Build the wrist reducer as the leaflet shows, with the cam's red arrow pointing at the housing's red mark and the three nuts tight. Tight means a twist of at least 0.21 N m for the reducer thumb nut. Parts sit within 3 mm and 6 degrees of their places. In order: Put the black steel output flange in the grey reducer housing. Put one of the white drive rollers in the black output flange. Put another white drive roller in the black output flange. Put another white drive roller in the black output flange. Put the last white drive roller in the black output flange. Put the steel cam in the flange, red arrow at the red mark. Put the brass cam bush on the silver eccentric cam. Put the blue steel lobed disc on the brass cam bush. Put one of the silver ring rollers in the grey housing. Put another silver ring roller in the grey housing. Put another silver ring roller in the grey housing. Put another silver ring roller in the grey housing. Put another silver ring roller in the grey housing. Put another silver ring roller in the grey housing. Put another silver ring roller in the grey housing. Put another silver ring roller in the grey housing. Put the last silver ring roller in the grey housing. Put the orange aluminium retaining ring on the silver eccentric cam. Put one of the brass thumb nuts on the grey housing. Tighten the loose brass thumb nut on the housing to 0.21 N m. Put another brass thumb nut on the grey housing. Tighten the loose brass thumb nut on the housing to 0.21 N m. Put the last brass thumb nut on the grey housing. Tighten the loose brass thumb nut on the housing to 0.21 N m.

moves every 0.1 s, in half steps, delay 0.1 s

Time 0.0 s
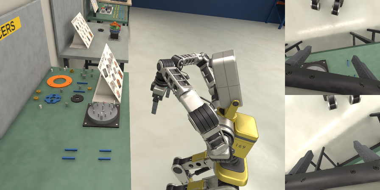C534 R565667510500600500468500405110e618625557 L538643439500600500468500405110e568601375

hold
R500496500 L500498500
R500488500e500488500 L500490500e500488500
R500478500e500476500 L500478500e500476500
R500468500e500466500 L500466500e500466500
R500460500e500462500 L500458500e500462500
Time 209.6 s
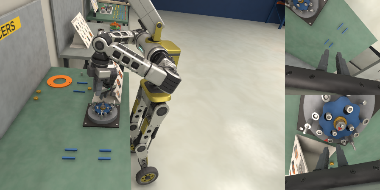C534 R460679497476594525429500430020e452606547 L468620420490599494554500416020e540593417

R406460519
R395470519500502500500
R392470519
R391470523
R394474527500502500500
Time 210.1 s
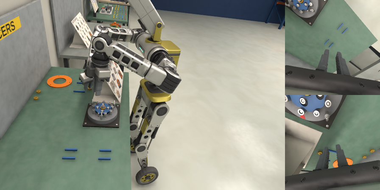C534 R434669501476594525428501430020e446600557 L468620420490599494554500416020e540593417

R398478538
R402480553
R412484569
R424492581500502502500
R433498588
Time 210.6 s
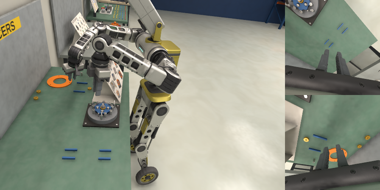C534 R408664515477594525427501431020e441599568 L468620420490599494554500416020e540593417

R440500593
R449504599500502500500
R458510605
R472516607
R491524606
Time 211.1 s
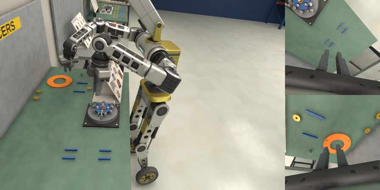C534 R394665542477594526426500432020e436598589 L468620420490599494554500416020e540593417

R509532607500502500500
R522538603
R528540602e521504593
R530542600500502500500
R530542600
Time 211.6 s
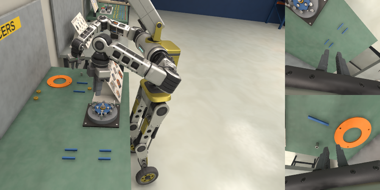C534 R397674570476594525426500433020e439599615 L468620420490599494554500416020e540593417

R532544601500502498500
R524544587
R512546563
R502538535
R500518514
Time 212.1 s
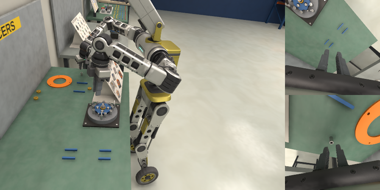C534 R403686592477594525425500434020e447604635 L468620420490599494554500416020e540593417

hold
hold
hold
R493518505500500500512
R488536510
R490542514
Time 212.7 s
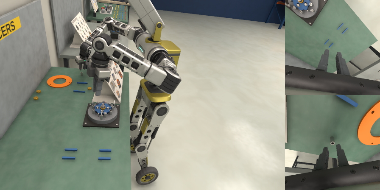C534 R403689593477594526425500434032e448606635 L468620420490599493554500416020e540593417

R490538513
R492534511
R493528507
R495516503
hold
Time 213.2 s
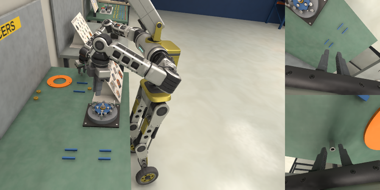C534 R400699596478594526425500434032e446610634 L468620420490599493554500416020e540593417

hold
R500500500500500500468
hold
hold
hold
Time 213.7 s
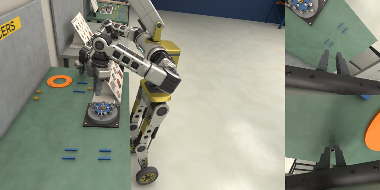C534 R400699596478594526425500434014e446610634 L468620420490599493554500416020e540593417

R502496498
R507472493
R511446482
R509438457500494500500
R501448433500486500500 L500500500
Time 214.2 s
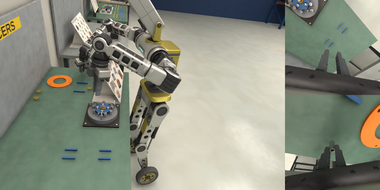C534 R401692593477594525425500433014e447608635 L468620420490599493554500416020e540593417

R491464409500478500500
R482476398500474500500
R479484391500472500500
R479484391500472500500
R482484390500472500500
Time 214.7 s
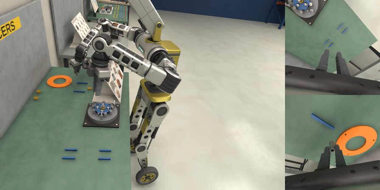C534 R398684568472594520442500419014e440605620 L468620420490599493554500416020e540593417

R481484392500472500500e481494416
R483484392500472500500
R486482390498470502500
R498484390498470502500
R514482393500468500500
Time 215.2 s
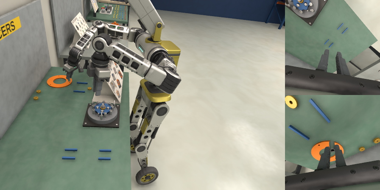C534 R394679538468594512466500406014e436605598 L468620420490599493554500416020e540593417

R537482399500468500500
R554484408500468500500
R568486418500470502500
R577488424498472500500
R583488427498472500500
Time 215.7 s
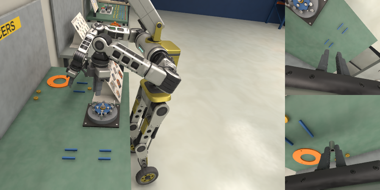C534 R407675513465594503494501400014e437604581 L468620420490599493554500416020e540593417

R583486429500472500500
R583488429500472500500
R583488427500472500500
R585488427500472500500
R585488429500472500500
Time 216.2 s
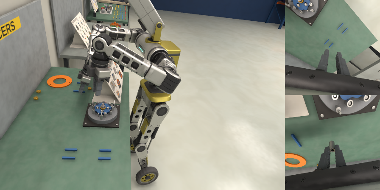C534 R430672493466594493520500402014e441602568 L468620420490599493554500416020e540593417

R583488429500472498500
R583486427500472498500
R583488427500472500500
R580492430498472500500
R563516448498472500500
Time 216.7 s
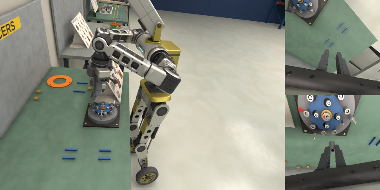C534 R452669474469594486545501411014e450602551 L468620420490599493554500416020e540593417

R542544466500476500500
R519558483500486500500
R505556495
R500534500
hold
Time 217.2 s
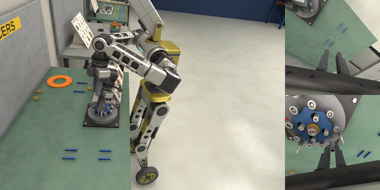C534 R460680467472594481557501418014e455608544 L468620420490599493554500416020e540593417

R500500500
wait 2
R498506500
R496512497500500502500
R498514498
R500514500
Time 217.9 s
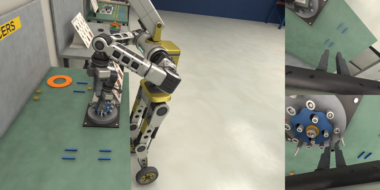C534 R460682467471594481557501418014e455610544 L468620420490599493554500416020e540593417

R500518500
R500524500
R500526500
R500524500
R500516500
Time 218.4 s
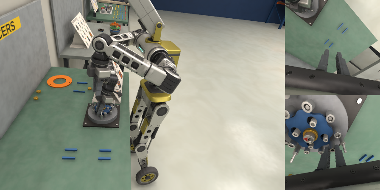C534 R460687467471594481557501418014e456613543 L468620420490599493554500416020e540593417

hold
hold
R500500500500500500510
R500500500500500500506
hold
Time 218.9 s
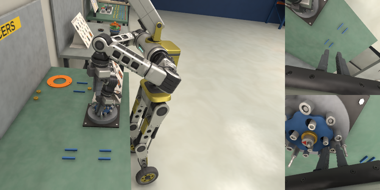C534 R460689467471594481557501418024e456614543 L468620420490599493554500416020e540593417

hold
R500484500
R500458500
R489440506500504498500
R469440517500512498500
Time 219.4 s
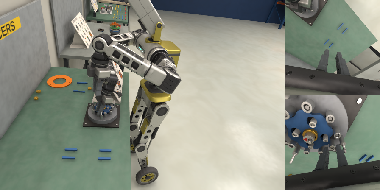C534 R460685467471594481557501418020e456612543 L468620420490599494554500416020e540593417

R444452529500522498500
R426470541501530496500
R415482549503534496500
R411484550503536496500
R412486552501536496500
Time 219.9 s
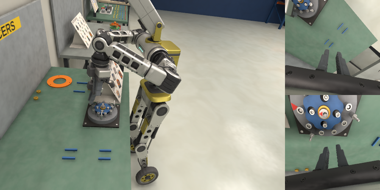C534 R444674476470595488538500408020e449605551 L468620420490599494554500416020e540593417

R416488555501536496500
R421490560503536496500
R425490563501536496500
R428492569501536496500
R433496574501536496500
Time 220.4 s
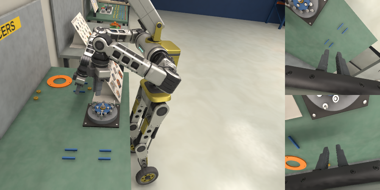C534 R422671491472596498505500400020e443604562 L468620420490599494554500416020e540593417

R437498577499536496500
R438500581499536496500
R440502581499536496500
R442502582501536496500
R446504582501536496500
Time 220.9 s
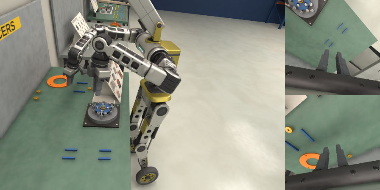C534 R405670512477597506472499404020e438604576 L468620420490599494554500416020e540593417

R450510583499536496500
R455518586498536498500
R463524587498536498500e495504552
R470530586498536498500
R473534587496536497500
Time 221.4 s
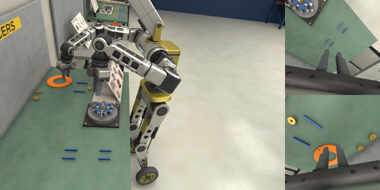C534 R392674535483598512441500419020e436606590 L468620420490599494554500416020e540593417

R479542588496534497500
R481542588496534497500
R481544588496536497500
R481542588498536498500
R485544577498530498500
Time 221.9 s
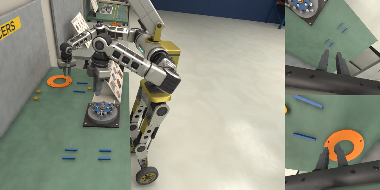C534 R386685558490599513418499443020e436611604 L468620420490599494554500416020e540593417

R487544553498520498500
R493536529498512500500
R496518512500504500500
hold
hold
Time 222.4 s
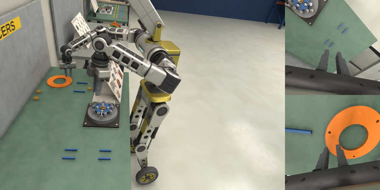C534 R383694571494599513409500458020e437616609 L468620420490599494554500416020e540593417

hold
R500500500500500500540
R500500500500500500540
R500500500500500500540
R500500500500500500510
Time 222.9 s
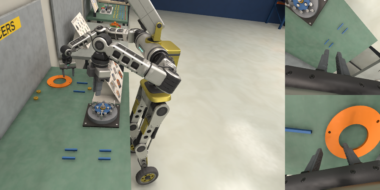C534 R383694571494599514409500458060e437616609 L468620420490599493554500416020e540593417

hold
hold
R500512502
R497534506
R497548508
R497546508
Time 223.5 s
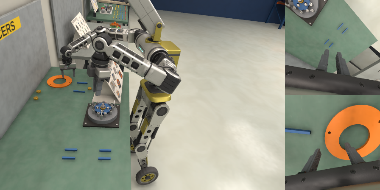C534 R383697571494599514409500458065e437618609 L468620420490599493554500416020e540593417

R497532506
hold
hold
hold
hold
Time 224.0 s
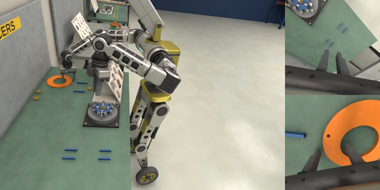C534 R382704572494599514409500458065e437622607 L468620420490599493554500416020e540593417

R500500500500502502460
R500500500500502502460
R500500500500500500460
R500500500500500500490
R500500500500500500490
R500500500500500500490
R500496498
R503470494
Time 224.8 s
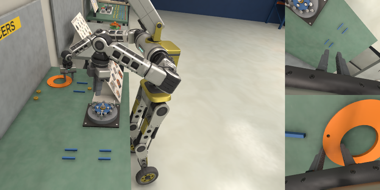C534 R382704573493599514409500458041e437621607 L468620420490599493554500416020e540593417

R503440484500498500500
R501430456500494502500
R504436426500490500500
R506446404500486500500
R503452397500486502500
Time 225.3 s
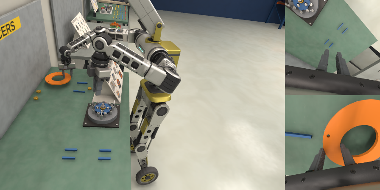C534 R383692564494599514411501455041e436616604 L468620420490599493554500416020e540593417

R503456395500486502500
R505456395498486502500
R507458394498484502500
R513460395497484504500
R525464397499484504500
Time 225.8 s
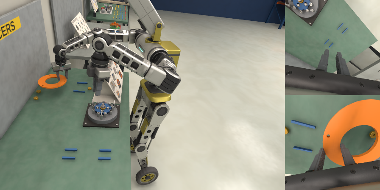C534 R385680536493599513418501443041e436613582 L468620420490599493554500416020e540593417

R538470403500484502500
R556480408498484502500
R571486414498484502500
R580490422498484502500e516484466
R583494427500484500500e516484466 Le502494502
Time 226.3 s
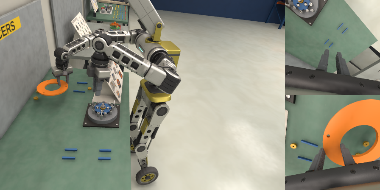C534 R398674510490599511427500431041e441611565 L468620420490599493554500416020e540593417

R590496436500486500500
R595494443498486500500
R602498458498484500500
R606496471498484500500
R609498490498484500500
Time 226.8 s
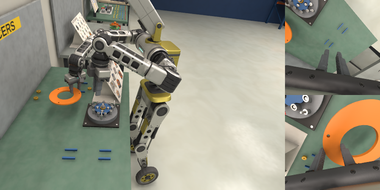C534 R422673494489599510438501421041e445607558 L468620420490599494554500416020e540593417

R609498502498484500500
R610498510500486500500
R610496512500486500500
R611496514498484500500
R607500514498486500500
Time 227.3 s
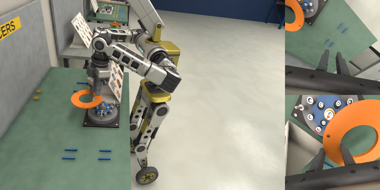C534 R452673494487599508450501413041e445603559 L468620420490599494554500416020e540593417

R583514512500490500500
R554524507500492500500
R524520502
hold
hold
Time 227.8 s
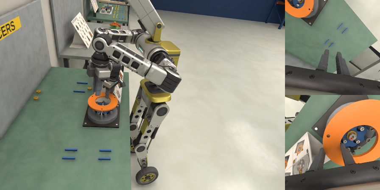C534 R471677497487599507458501409041e447604555 L468620420490599494554500416020e540593417

hold
R498506498496502501500
R498512498
R498514498496502501500
R498512498
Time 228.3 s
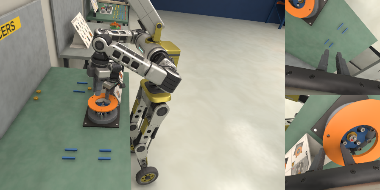C534 R471679497487599506457500410041e447605555 L468620420490599493554500416020e540593417

R500516500
R500522500
R500526498
R500524500
R502514500
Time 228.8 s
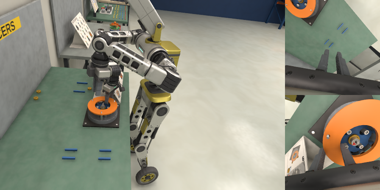C534 R471685497487599506457499410041e447608555 L468620420490599494554500416020e540593417

R500502500
hold
hold
hold
R500500500500500500510
R500500500500500500508
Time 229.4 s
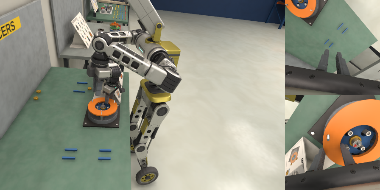C534 R471686497487599506457499410041e447609554 L468620420490599494554500416020e540593417

hold
hold
R498496500
R498470500
R490444498
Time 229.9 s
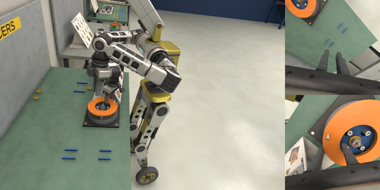C534 R470685497487599506457499410049e447609554 L468620420490599493554500416020e540593417

R457444491500504498500
R422460483498508498500
R400474481498510498500
R394478480499512496500
R392480480499512496500
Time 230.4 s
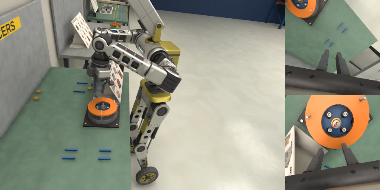C534 R453674493489599505452499412049e445604559 L468620420490599493554500416020e540593417

R393482486498512498500
R395486507496512497500
R398490528496512497500
R408494554496512497500
R425500575498512498500
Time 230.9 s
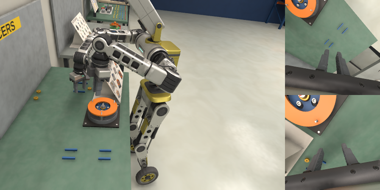C534 R425670495493600504442500419049e443606562 L468620420490599493554500416020e540593417

R448512593498512498500
R471524601496512497500
R498534601497512495500
R520540599499512496500
R533546597498512498500e496504599
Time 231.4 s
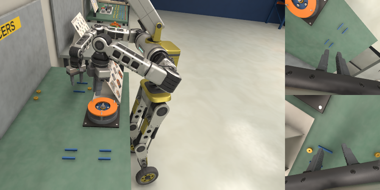C534 R416675520497600502433499426049e436607585 L468620420490599494554500416020e540593417

R539548594498512498500
R539546594499510496500
R538548589499510496500
R527550567499508496500
R517548543498506498500
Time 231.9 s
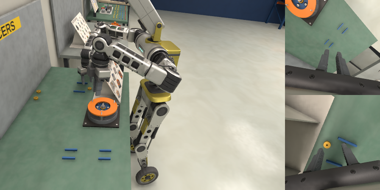C534 R426688545499600500426500433049e437610611 L468620420490599494554500416020e540593417

R509530522
hold
R500500500
hold
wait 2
R498526500500500500495
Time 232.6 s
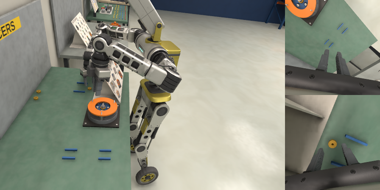C534 R428693549500600500425500434049e438613616 L468620420490599493554500416020e540593417

R498550502
R500554502
R500542500
R500524500
R500508500
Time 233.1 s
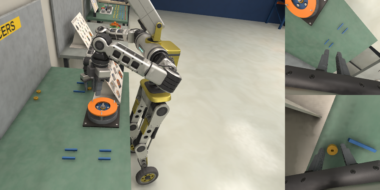C534 R427704549500600500425500434044e438618614 L468620420490599493554500416020e540593417

hold
hold
R500500500500500500460
R500500500500500500460
R500500500500500500470
hold
